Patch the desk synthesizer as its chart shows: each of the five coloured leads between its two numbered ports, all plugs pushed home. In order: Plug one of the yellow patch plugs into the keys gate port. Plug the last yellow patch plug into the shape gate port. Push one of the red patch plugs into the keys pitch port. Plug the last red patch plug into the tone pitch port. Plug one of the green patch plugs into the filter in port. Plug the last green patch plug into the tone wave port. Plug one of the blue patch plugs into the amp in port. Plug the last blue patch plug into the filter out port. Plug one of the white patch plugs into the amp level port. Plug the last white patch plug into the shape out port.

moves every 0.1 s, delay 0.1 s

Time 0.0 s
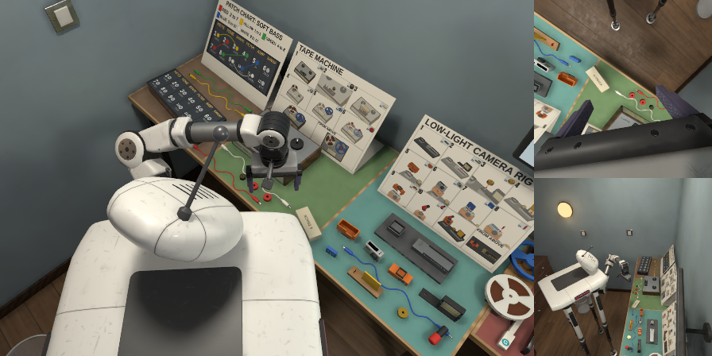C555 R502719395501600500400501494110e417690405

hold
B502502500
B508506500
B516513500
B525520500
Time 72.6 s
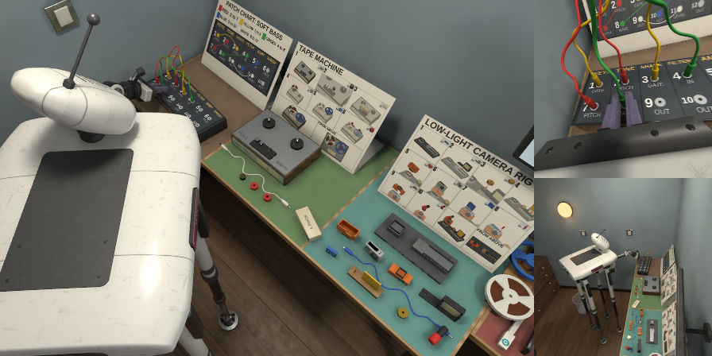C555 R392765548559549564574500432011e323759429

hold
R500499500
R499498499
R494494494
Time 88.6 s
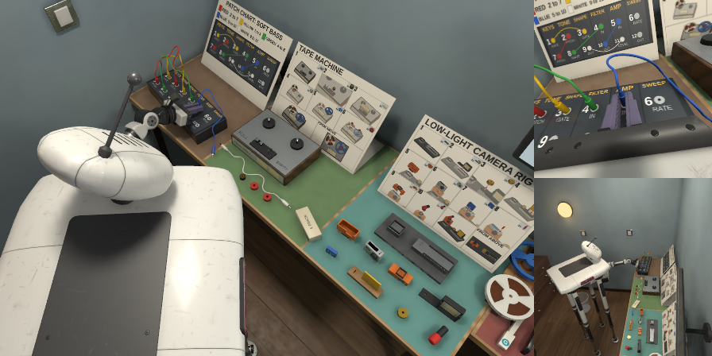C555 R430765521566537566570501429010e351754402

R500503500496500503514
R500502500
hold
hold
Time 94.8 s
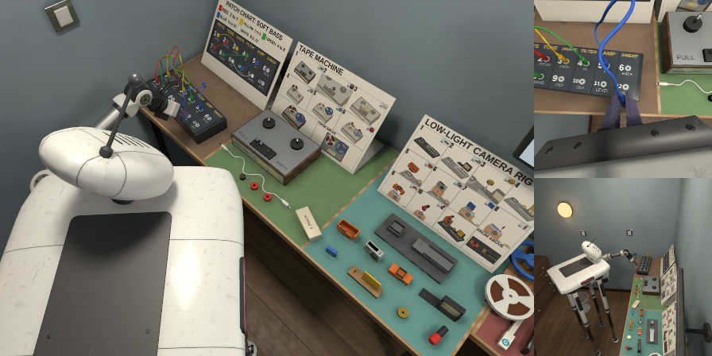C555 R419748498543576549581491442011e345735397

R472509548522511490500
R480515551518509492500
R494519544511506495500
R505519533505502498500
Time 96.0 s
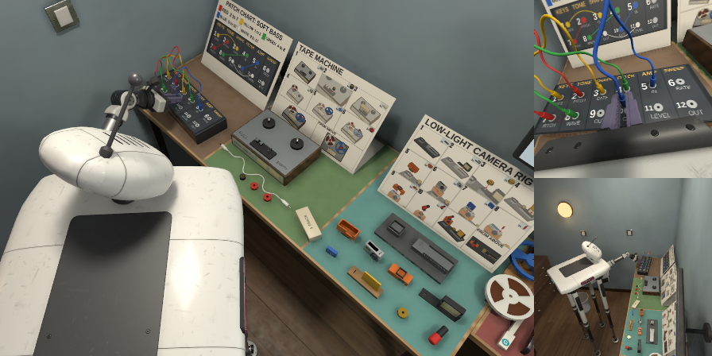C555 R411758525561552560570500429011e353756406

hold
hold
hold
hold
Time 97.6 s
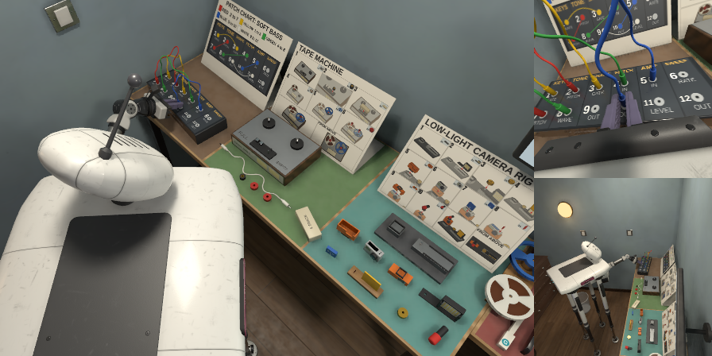C555 R411764524562547562570501429011e354762403

hold
hold
hold
hold
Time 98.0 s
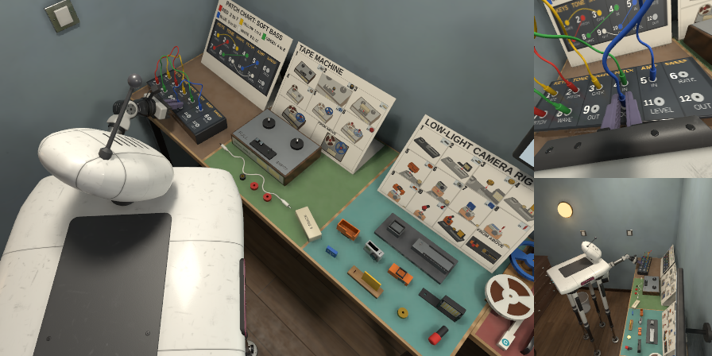C555 R411764524562547562571501429011e354762403

hold
hold
hold
R503518502494501505500
R503518503492501507500
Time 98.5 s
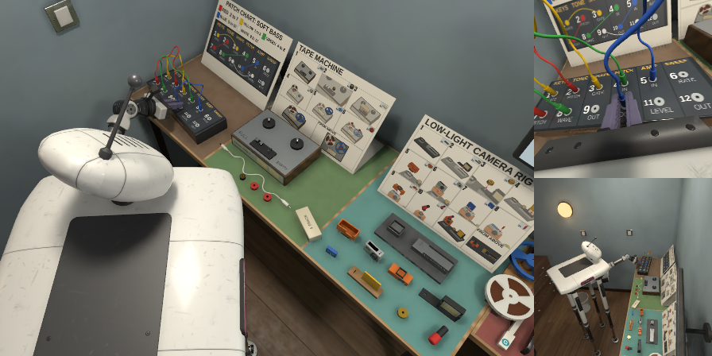C555 R411764524562547562571501429011e354762404

R503517502495500504500
R502512501501500498500
R501511501505500493500
R500511500506500491500
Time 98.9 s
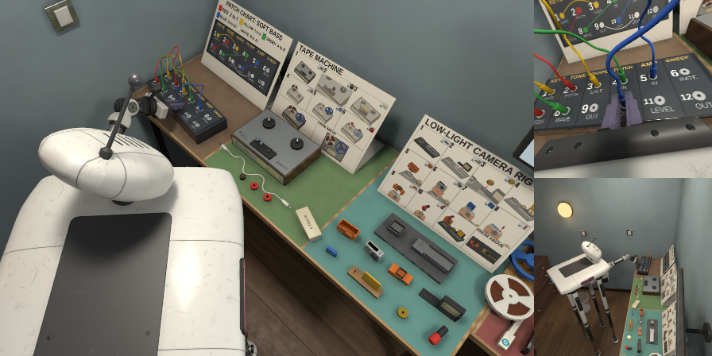C555 R411765524562549561570501429011e354763403

hold
R502512501498501500500
R503512502494501505500
R503512502493501507500
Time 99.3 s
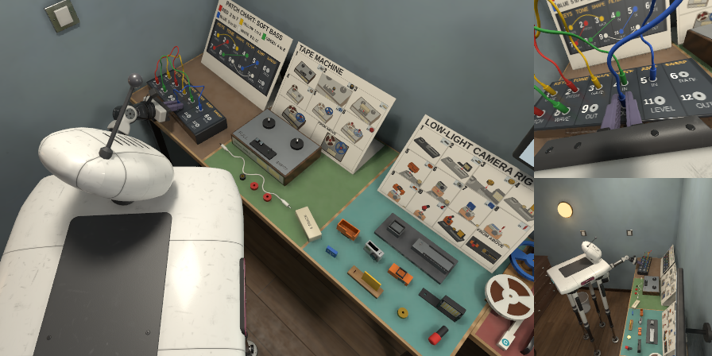C555 R411765524565542564570500429011e355766402

R502512502494500506500
R502512501
hold
hold
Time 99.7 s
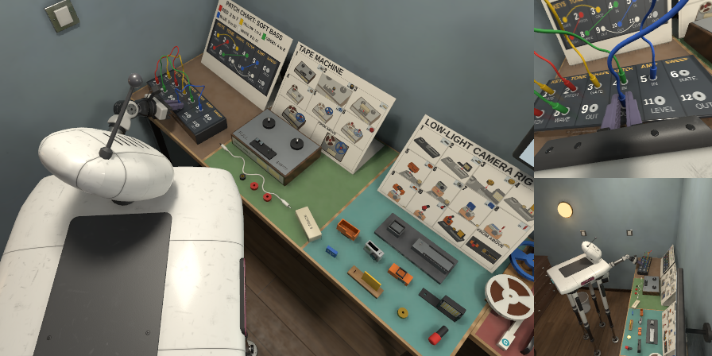C555 R411765524562548562570500429011e354762404

R502507501
R502503501498501501513
R502502501
R501501501499500501500
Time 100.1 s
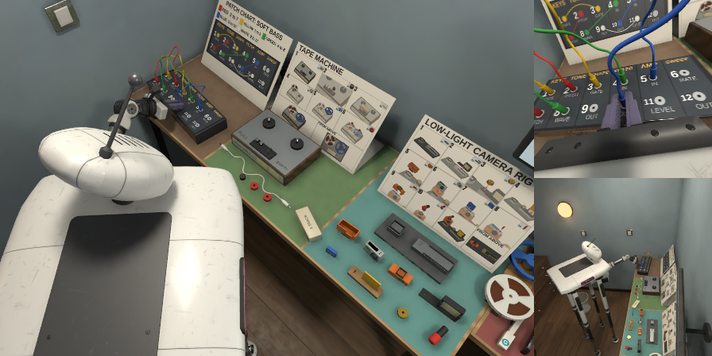C555 R411765524562549561570500429011e354762404

hold
hold
hold
R499500499
R494495494
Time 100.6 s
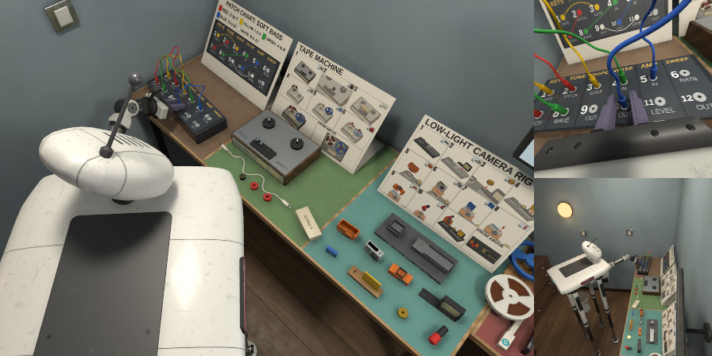C555 R411765525562550561570500429024e354761404

R488489488
R481483480500501501500
R480480474500503503500
R488477466500509509500
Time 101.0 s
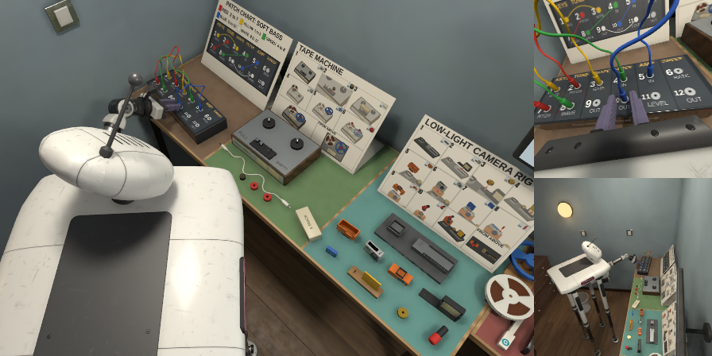C555 R406761519562550560570501428024e350759398

R501476460501516516500
R511479461501520520500
R517483465502521521500
R521489471501521521500
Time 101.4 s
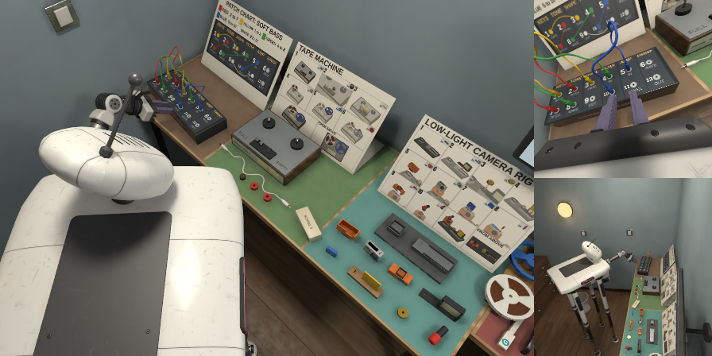C555 R407751504561563548551515415024e346748396

R523493475501521522500
R525497481501521522500
R526501485502521521500
R528504488502520521500
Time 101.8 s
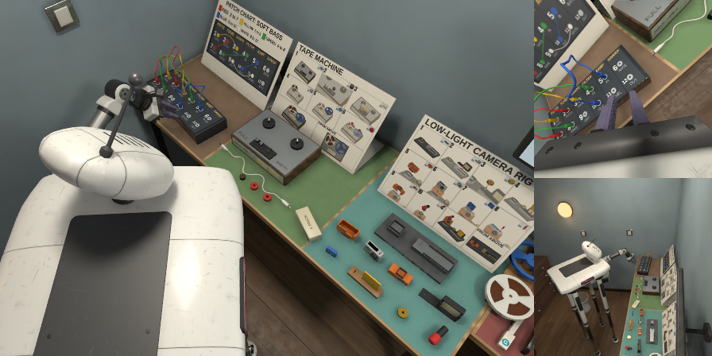C555 R417749494551580533518528406024e347735402

R528505489502520521500
R528505489501520521500
R528505489501520521500
R528505490501520521500
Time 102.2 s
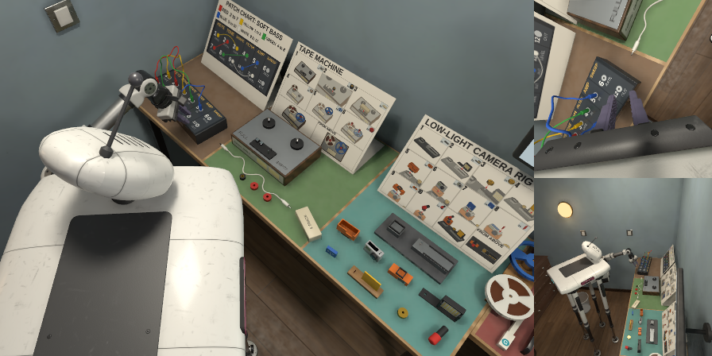C555 R428750490533592523482530406024e353723413

R528504490502521521500
R528505490502521521500
R528507490502520521500
R528513492501520521500
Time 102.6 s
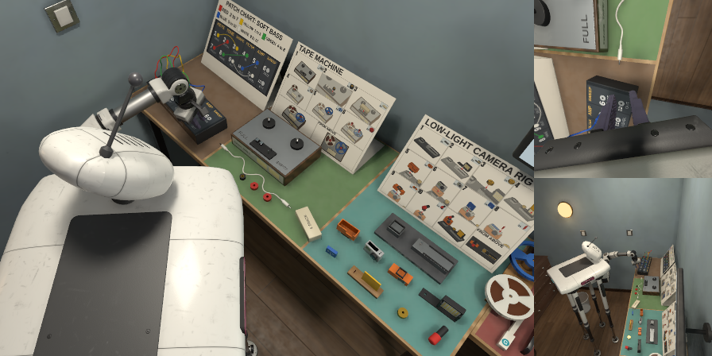C555 R440752486510598519448521417024e364712424

R528520494501519520500
R525526498502517517500
R520527500502513513500
R513522501501509509500
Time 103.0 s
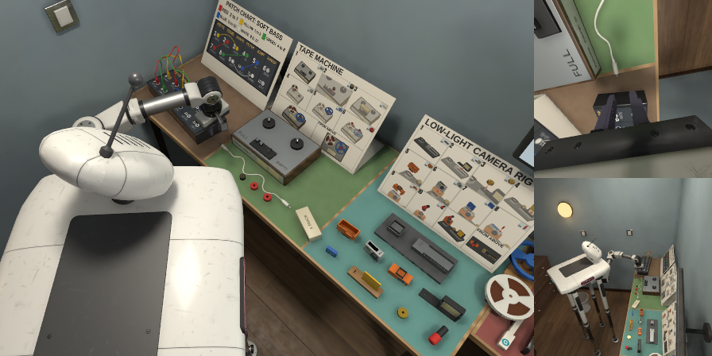C555 R451761484489597521425506434024e376708435

R508516500500506506500
R504509500
hold
hold
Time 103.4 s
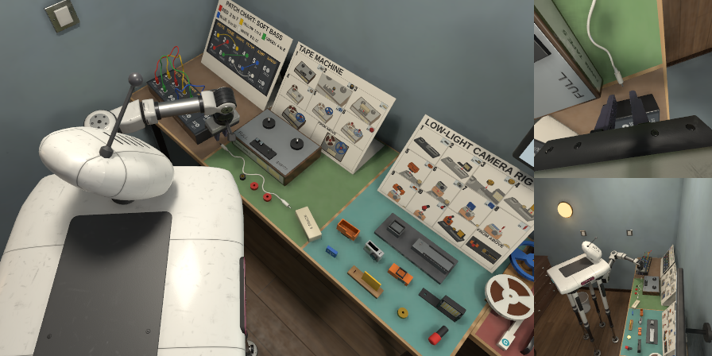C555 R454767484483596522420500439024e380708438

hold
R502509499503500502500
R504518497506501504500
R505523497508501505500
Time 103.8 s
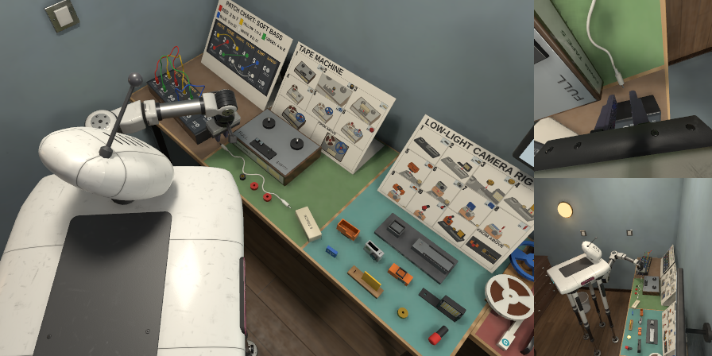C555 R455770484481595526420500440024e381708439

R504523498507501505500
R502521499505500504500
R501518499
R500514499
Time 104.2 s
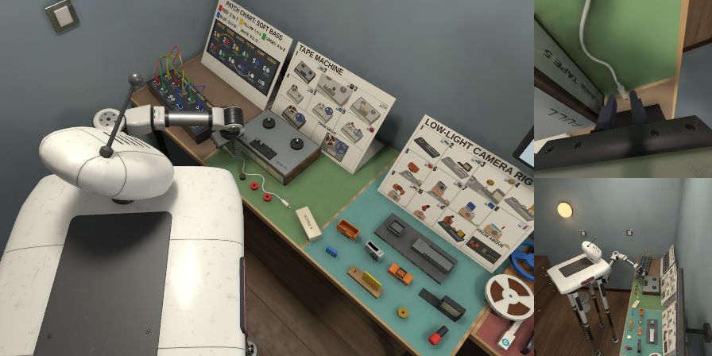C555 R456779483475591533420500440024e384710441

R500510499500500500476
R500505500
hold
hold
